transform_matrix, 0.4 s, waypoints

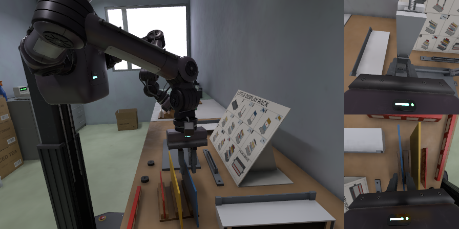R 522 -310 109, 3 -10 -99, -98 -22 0, 22. L 496 130 156, 74 9 -67, 12 -99 0, 24. Base. Camera 536 -811 416, -10 96 -26, 99 9 -5
right matrix: 0.215 -0.976 0.026 0.522 -0.971 -0.217 -0.100 -0.310 0.103 -0.003 -0.995 0.109; gripper: 0.022
left matrix: 0.664 0.123 0.737 0.496 0.079 -0.992 0.095 0.130 0.743 -0.005 -0.669 0.156; gripper: 0.024
base: 0.000 0.000 0.000

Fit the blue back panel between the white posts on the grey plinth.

right matrix: 0.223 -0.975 0.023 0.522 -0.969 -0.224 -0.104 -0.310 0.107 0.001 -0.994 0.106; gripper: 0.000
left matrix: 0.668 0.114 0.735 0.496 0.078 -0.993 0.083 0.130 0.740 0.002 -0.673 0.153; gripper: 0.000
